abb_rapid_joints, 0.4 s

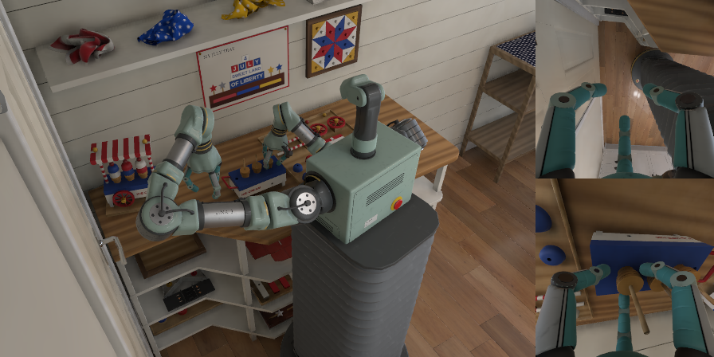R joints 40 0 -19 92 136 156 87, 551 -73 118, 14 19 -97, 56 79 24, 50, tips 0 -32 146, 29 16 146, -30 16 146. L joints 134 71 -99 129 -108 135 -54, 304 337 417, 0 0 -100, 42 -91 0, 60, tips 0 38 147, 33 -18 146, -33 -19 147. Torso joints 458. Base. Camera -633 795 1395, 59 -43 -68, -62 -79 -4
T_ROB_R: MoveAbsJ [39.5,0.5,-18.9,91.5,136.0,156.0,86.6], vmax, fine, tool0;
T_ROB_R: g_MoveTo 50.2;
T_ROB_R: Set_thumb [0.0,-32.0,146.1];
T_ROB_R: Set_index [29.4,15.9,146.3];
T_ROB_R: Set_middle [-30.0,16.1,146.3];
T_ROB_L: MoveAbsJ [134.0,71.1,-99.1,128.5,-108.2,134.6,-54.1], vmax, fine, tool0;
T_ROB_L: g_MoveTo 59.6;
T_ROB_L: Set_thumb [0.0,38.0,146.7];
T_ROB_L: Set_index [32.8,-18.4,146.2];
T_ROB_L: Set_middle [-32.6,-19.0,146.6];
Set_torso [458.1];
Set_base [0.0,0.0,0.0];

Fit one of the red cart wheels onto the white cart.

T_ROB_R: MoveAbsJ [40.1,1.3,-19.6,93.0,136.2,157.7,86.5], vmax, fine, tool0;
T_ROB_R: g_MoveTo 52.7;
T_ROB_R: Set_thumb [0.0,-33.5,146.6];
T_ROB_R: Set_index [29.8,16.9,146.5];
T_ROB_R: Set_middle [-30.3,16.3,146.3];
T_ROB_L: g_MoveTo 59.8;
T_ROB_L: Set_thumb [0.0,38.3,146.0];
T_ROB_L: Set_index [33.2,-18.5,146.3];
T_ROB_L: Set_middle [-32.8,-18.5,146.3];
Set_base [0.1,0.0,0.0];
